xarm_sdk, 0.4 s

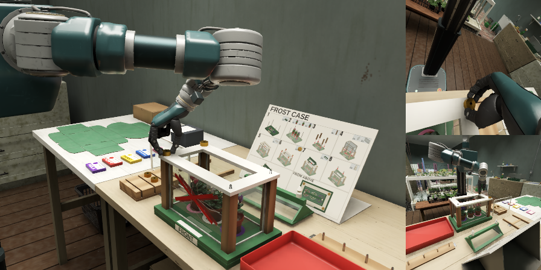R 394 -35 213, 1 1 -100, -82 58 -1, 18, tips 15 29 124, 24 62 125, 6 61 125, -10 40 61, -21 40 56. Base. Camera -129 -849 565, 60 74 -30, 78 -63 1
arm.set_servo_cartesian([394.3, -35.3, 212.8, -179.6, 0.8, -125.2])
arm.set_gripper_position(159)
arm.move_thumb(15.3, 28.8, 124.0)
arm.move_index(23.8, 62.4, 125.3)
arm.move_middle(6.3, 61.2, 124.8)
arm.move_ring(-9.7, 40.2, 61.2)
arm.move_little(-21.1, 39.9, 55.9)
base.move(0.0, 0.0, 0.0)

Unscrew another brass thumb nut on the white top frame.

arm.set_servo_cartesian([392.9, -35.5, 213.2, -179.4, 0.0, -71.6])
arm.set_gripper_position(21)
arm.move_thumb(16.3, 39.1, 120.8)
arm.move_index(22.6, 55.6, 123.4)
arm.move_middle(6.3, 56.4, 122.7)
arm.move_ring(-9.7, 40.2, 57.8)
arm.move_little(-21.3, 41.0, 53.1)
base.move(0.0, -0.2, 0.0)
